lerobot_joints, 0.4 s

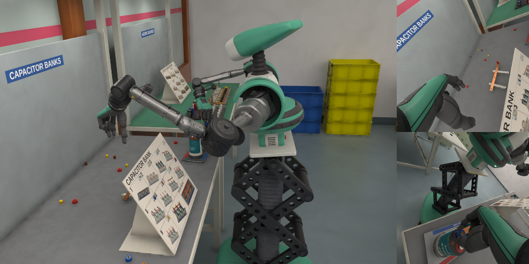R joints 103 90 -109 112 122 -88 -106, 309 -337 140, 1 0 -100, -55 83 0, 6, tips 12 32 125, 20 60 126, 6 45 70, -10 42 62, -21 41 56. L joints 73 69 -36 81 96 -89 -31, 519 418 345, 0 0 -100, -76 65 -1, 73, tips 15 -3 125, 24 -91 126, 6 -91 125, -10 -40 66, -21 -39 59. Torso joints 265. Base. Camera 58 1493 784, 15 -92 -36, -99 -15 -3
{"right_j1.pos": 102.9, "right_j2.pos": 89.8, "right_j3.pos": -108.6, "right_j4.pos": 111.9, "right_j5.pos": 121.9, "right_j6.pos": -87.5, "right_j7.pos": -105.7, "right_grip.pos": 6, "right_thumb_x.pos": 12.0, "right_thumb_y.pos": 31.5, "right_thumb_z.pos": 124.8, "right_index_x.pos": 19.7, "right_index_y.pos": 59.8, "right_index_z.pos": 125.7, "right_middle_x.pos": 6.4, "right_middle_y.pos": 44.9, "right_middle_z.pos": 69.7, "right_ring_x.pos": -9.8, "right_ring_y.pos": 41.6, "right_ring_z.pos": 62.4, "right_little_x.pos": -21.2, "right_little_y.pos": 40.6, "right_little_z.pos": 56.3, "left_j1.pos": 73.4, "left_j2.pos": 69.2, "left_j3.pos": -36.4, "left_j4.pos": 80.5, "left_j5.pos": 96.5, "left_j6.pos": -88.9, "left_j7.pos": -31.1, "left_grip.pos": 76, "left_thumb_x.pos": 14.9, "left_thumb_y.pos": -2.9, "left_thumb_z.pos": 124.7, "left_index_x.pos": 24.1, "left_index_y.pos": -90.7, "left_index_z.pos": 125.6, "left_middle_x.pos": 5.9, "left_middle_y.pos": -90.9, "left_middle_z.pos": 125.5, "left_ring_x.pos": -9.8, "left_ring_y.pos": -40.5, "left_ring_z.pos": 65.9, "left_little_x.pos": -21.1, "left_little_y.pos": -39.5, "left_little_z.pos": 58.9, "t1.pos": 265.4, "forward.pos": 0.0, "left.pos": 0.0, "turn_left.pos": 0.0}

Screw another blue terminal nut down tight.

{"right_j1.pos": 102.9, "right_j2.pos": 89.7, "right_j3.pos": -108.6, "right_j4.pos": 111.8, "right_j5.pos": 121.9, "right_j6.pos": -87.4, "right_j7.pos": -105.7, "right_grip.pos": 11, "right_thumb_x.pos": 17.2, "right_thumb_y.pos": 27.8, "right_thumb_z.pos": 124.4, "right_index_x.pos": 15.5, "right_index_y.pos": 64.7, "right_index_z.pos": 125.6, "right_middle_x.pos": 6.4, "right_middle_y.pos": 44.8, "right_middle_z.pos": 69.7, "right_ring_x.pos": -9.9, "right_ring_y.pos": 41.5, "right_ring_z.pos": 61.6, "right_little_x.pos": -20.8, "right_little_y.pos": 40.6, "right_little_z.pos": 56.3, "left_j1.pos": 73.5, "left_j2.pos": 69.1, "left_j3.pos": -36.4, "left_j4.pos": 80.4, "left_j5.pos": 96.4, "left_j6.pos": -88.9, "left_j7.pos": -31.1, "left_grip.pos": 76, "left_thumb_x.pos": 15.0, "left_thumb_y.pos": -3.1, "left_thumb_z.pos": 124.7, "left_index_x.pos": 24.1, "left_index_y.pos": -90.8, "left_index_z.pos": 125.6, "left_middle_x.pos": 5.9, "left_middle_y.pos": -91.0, "left_middle_z.pos": 125.5, "left_ring_x.pos": -9.9, "left_ring_y.pos": -40.5, "left_ring_z.pos": 65.9, "left_little_x.pos": -21.6, "left_little_y.pos": -39.5, "left_little_z.pos": 58.3, "t1.pos": 265.4, "forward.pos": 0.1, "left.pos": 0.0, "turn_left.pos": 0.0}
